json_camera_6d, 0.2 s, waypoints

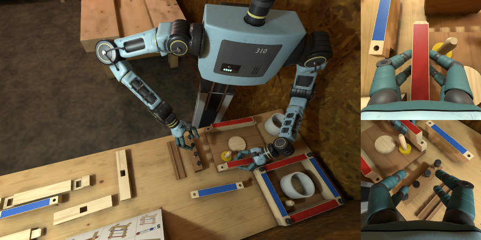R 53 108 812, 59 67 46, -49 74 -45, 56, tips 19 -36 131, 19 35 131, -19 35 131, -19 -36 131. L 307 224 850, -68 48 55, -21 -85 48, 24, tips 19 19 130, 19 -21 131, -19 -21 131, -19 19 131. Base. Camera 906, 4 -50 -86
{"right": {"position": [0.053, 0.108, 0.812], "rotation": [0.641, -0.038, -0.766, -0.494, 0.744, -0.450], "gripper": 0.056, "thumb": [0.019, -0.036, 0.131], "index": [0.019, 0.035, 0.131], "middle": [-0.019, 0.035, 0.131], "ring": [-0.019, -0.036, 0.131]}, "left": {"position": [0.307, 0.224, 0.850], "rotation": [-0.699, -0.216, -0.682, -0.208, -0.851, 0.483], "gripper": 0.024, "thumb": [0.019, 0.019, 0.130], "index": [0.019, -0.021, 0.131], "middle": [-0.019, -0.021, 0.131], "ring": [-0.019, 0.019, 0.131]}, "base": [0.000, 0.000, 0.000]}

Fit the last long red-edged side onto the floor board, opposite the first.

{"right": {"position": [0.053, 0.108, 0.812], "rotation": [0.641, -0.038, -0.767, -0.494, 0.744, -0.450], "gripper": 0.056, "thumb": [0.019, -0.036, 0.131], "index": [0.019, 0.035, 0.131], "middle": [-0.019, 0.036, 0.131], "ring": [-0.019, -0.035, 0.131]}, "left": {"position": [0.305, 0.226, 0.855], "rotation": [-0.721, -0.209, -0.661, -0.208, -0.845, 0.493], "gripper": 0.009, "thumb": [0.019, 0.004, 0.125], "index": [0.019, 0.003, 0.121], "middle": [-0.019, 0.003, 0.121], "ring": [-0.019, -0.004, 0.121]}, "base": [0.000, 0.000, 0.000]}
